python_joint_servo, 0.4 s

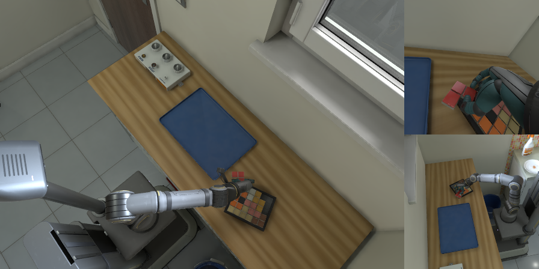R joints -5 -3 -40 112 25 32 0, 464 -197 63, 29 32 -90, 73 -69 -1, 12, tips 14 22 92, 16 54 92, 5 38 53. Torso joints 375. Base. Camera 195 -253 1119, 25 28 -93, 74 -67 0
arm.servo_j([-0.086, -0.056, -0.692, 1.952, 0.432, 0.557, 0.003])
arm.gripper.move(0.012)
arm.move_thumb(0.014, 0.022, 0.092)
arm.move_index(0.016, 0.054, 0.092)
arm.move_middle(0.005, 0.038, 0.053)
torso.move(0.375)
base.move(0.000, 0.000, 0.000)

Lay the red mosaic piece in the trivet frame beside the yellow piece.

arm.servo_j([0.077, 0.273, -0.771, 1.669, 0.603, 0.588, 0.084])
arm.gripper.move(0.000)
arm.move_thumb(0.015, 0.032, 0.086)
arm.move_index(0.016, 0.042, 0.086)
